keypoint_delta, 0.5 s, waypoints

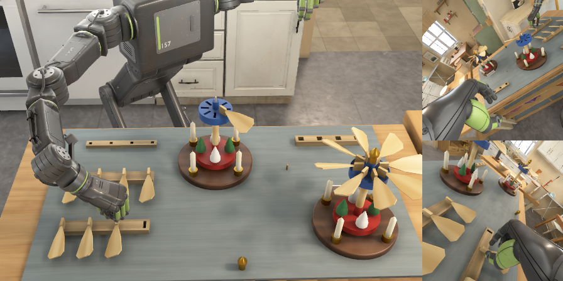R -228 936 796, 0 100 4, 100 0 3, 5, tips 15 33 124, 15 62 125, 6 43 74, -10 40 66, -22 39 60. L 266 697 1359, 0 100 0, -7 0 100, 32, tips 15 -23 124, 24 -71 125, 6 -70 126, -10 -40 66, -21 -39 60. Base. Camera 1008, 0 66 75, 100 0 0

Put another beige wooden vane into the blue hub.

R502527502504499499495499499t500501500i501500500m500499499r500500500l500500500 L500500501500500504500500495t500500500i500499500m500499500r500500500l499500500 B500500500
